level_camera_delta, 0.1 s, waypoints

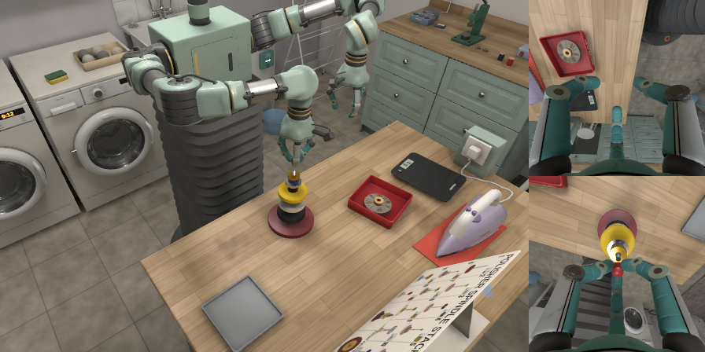R 85 682 806, -1 100 0, -89 -1 -46, 13, tips 0 -14 146, 13 7 145, -13 7 146. L 257 643 1012, -1 100 0, -95 -1 32, 56, tips 0 35 147, 31 -18 146, -31 -18 147. Base. Camera 941, 0 68 73, 100 0 0

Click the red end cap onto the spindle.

R503500501501500499488t500504498i494497497m506497497 L499500500500500500499t500500500i500500500m500500500 B500499500
